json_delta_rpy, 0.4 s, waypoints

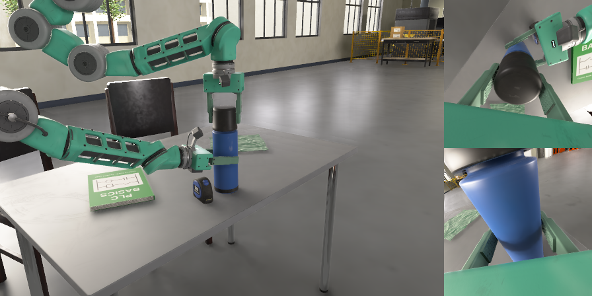R 372 369 839, 66 73 -17, 74 -67 0, 73. L 364 360 953, 0 0 -100, -99 -11 0, 71. Base. Camera 692 -605 1202, -31 90 -31, 95 32 -2

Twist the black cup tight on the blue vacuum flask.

{"right": {"position": {"x": 0.3, "y": -0.3, "z": 0.0}, "rotation": {"roll": 0.0, "pitch": 0.0, "yaw": 0.4}, "grip": 0.57}, "left": {"position": {"x": -0.2, "y": -0.5, "z": -2.0}, "rotation": {"roll": 0.3, "pitch": -0.1, "yaw": -13.7}, "grip": 0.57}}
